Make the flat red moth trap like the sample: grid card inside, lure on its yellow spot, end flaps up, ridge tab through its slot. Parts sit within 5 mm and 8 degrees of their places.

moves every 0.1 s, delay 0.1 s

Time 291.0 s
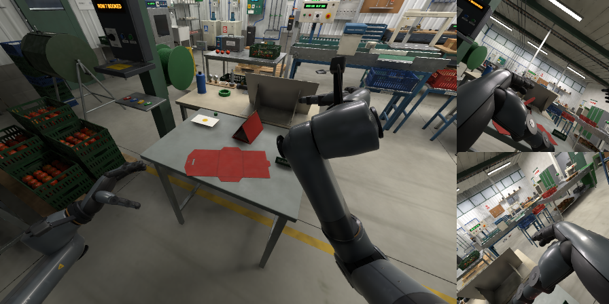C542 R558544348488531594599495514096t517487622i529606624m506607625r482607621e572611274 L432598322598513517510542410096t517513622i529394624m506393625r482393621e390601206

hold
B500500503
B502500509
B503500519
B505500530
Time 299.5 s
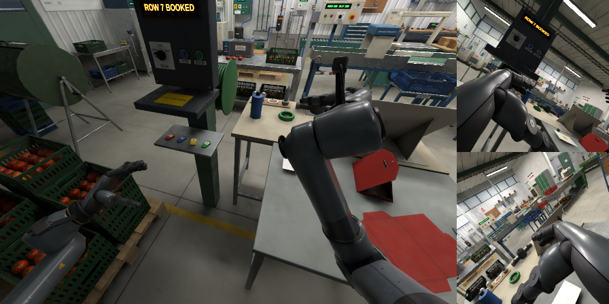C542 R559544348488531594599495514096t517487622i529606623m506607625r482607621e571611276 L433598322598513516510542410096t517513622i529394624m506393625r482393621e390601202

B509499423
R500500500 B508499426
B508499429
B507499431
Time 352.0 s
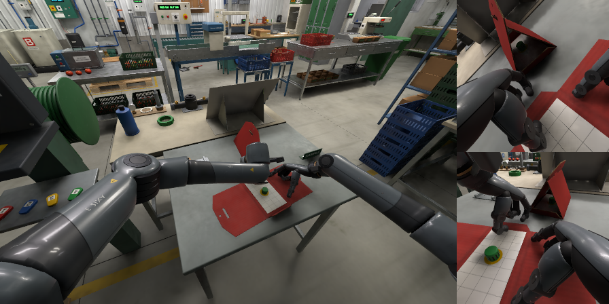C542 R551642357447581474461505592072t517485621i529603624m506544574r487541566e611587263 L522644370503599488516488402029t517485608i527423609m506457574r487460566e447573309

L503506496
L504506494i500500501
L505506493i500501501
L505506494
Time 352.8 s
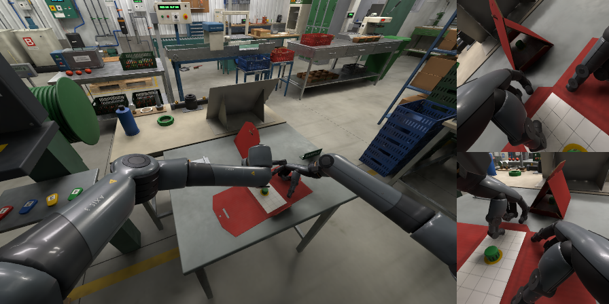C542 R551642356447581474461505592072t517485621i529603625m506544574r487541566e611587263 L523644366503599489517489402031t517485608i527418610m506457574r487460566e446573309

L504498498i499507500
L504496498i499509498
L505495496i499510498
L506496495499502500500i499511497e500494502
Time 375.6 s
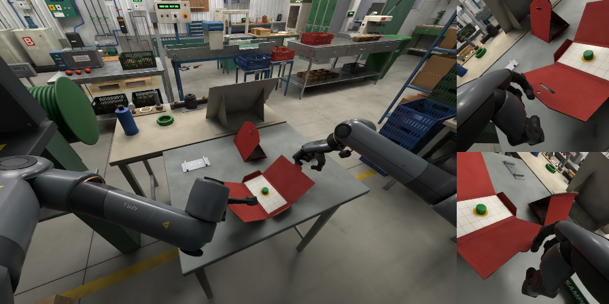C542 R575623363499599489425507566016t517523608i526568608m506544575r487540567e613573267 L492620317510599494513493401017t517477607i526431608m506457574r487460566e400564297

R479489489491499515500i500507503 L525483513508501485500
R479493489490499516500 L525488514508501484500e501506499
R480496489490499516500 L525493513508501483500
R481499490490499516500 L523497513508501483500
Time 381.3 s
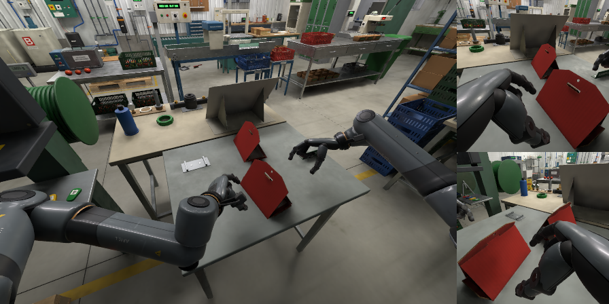C542 R566613357450578461433495574049t516502624i528590624m506544575r487540567e610576271 L505613323559578521528505404048t516498624i528410625m506457574r487460566e393577287

hold
hold
hold
hold
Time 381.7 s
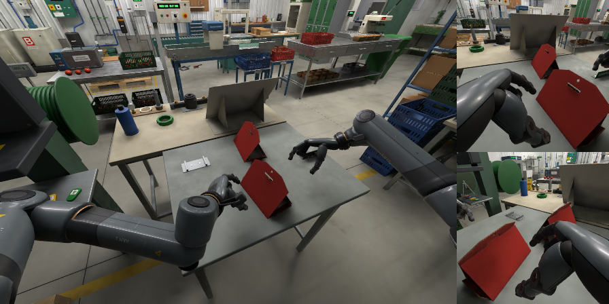C542 R566613357450578461433495574049t516502624i528590624m506544575r487540567e610576271 L505613323559578521527505404048t517497624i528410625m506457574r487460566e394577287

hold
hold
hold
hold
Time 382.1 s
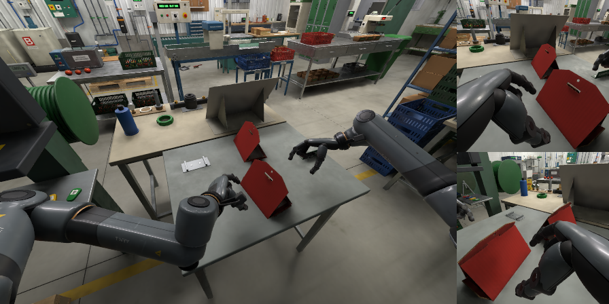C542 R566613357450578461433495574049t516502624i528590624m506544575r487540567e610576271 L505613323559578521527505404048t517497624i528410625m506457574r487460566e394577287

done
